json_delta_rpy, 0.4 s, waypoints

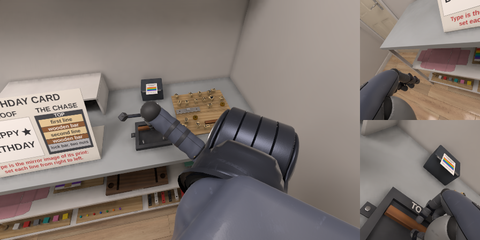R 456 -443 46, 1 0 -100, 65 -76 0, 3, tips 15 35 124, 16 61 125, 7 45 62, -10 43 56, -22 42 50. L 611 228 99, 0 0 -100, -100 0 0, 96, tips 15 12 123, 21 -106 124, 4 -106 125, -13 -107 122, -28 -104 102. Base. Head -60 48. Camera 89 -68 654, 33 -58 -75, -87 -50 0

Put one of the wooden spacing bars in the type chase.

{"right": {"position": {"x": -0.1, "y": 0.2, "z": -3.8}, "rotation": {"roll": 0.0, "pitch": 0.1, "yaw": 0.0}, "grip": 0.00, "thumb": {"thumb_x": 0.8, "thumb_y": 9.9, "thumb_z": -3.1}, "index": {"index_x": 1.7, "index_y": -10.4, "index_z": -3.1}, "middle": {"middle_x": 0.0, "middle_y": 0.0, "middle_z": -0.1}, "ring": {"ring_x": -0.3, "ring_y": -0.6, "ring_z": 0.3}, "little": {"little_x": 0.4, "little_y": 0.0, "little_z": -0.1}}, "left": {"position": {"x": 0.1, "y": -0.2, "z": -0.1}}, "head": {"pan": 0.1, "tilt": 0.0}}
